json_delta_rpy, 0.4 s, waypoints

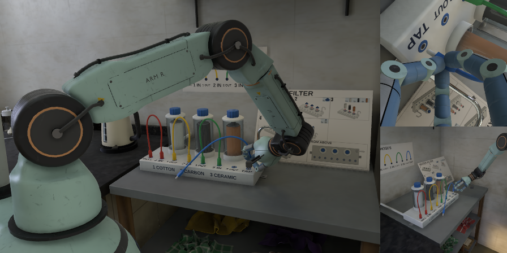R 644 52 88, 30 80 -52, 38 40 84, 3, tips 0 -7 143, 11 3 145, -10 4 145. Base. Camera -201 -546 495, 66 70 -27, 71 -70 -6

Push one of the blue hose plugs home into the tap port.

{"arm": {"position": {"x": -2.7, "y": 3.5, "z": -6.1}, "rotation": {"roll": -0.3, "pitch": -1.8, "yaw": 0.0}, "grip": 0.00, "thumb": {"thumb_x": 0.0, "thumb_y": 4.9, "thumb_z": -2.9}, "index": {"index_x": -14.0, "index_y": -4.0, "index_z": -8.0}, "middle": {"middle_x": 14.0, "middle_y": -6.0, "middle_z": -8.0}}, "base": {"forward": 0.2, "left": 0.1, "turn_left": 0.0}}
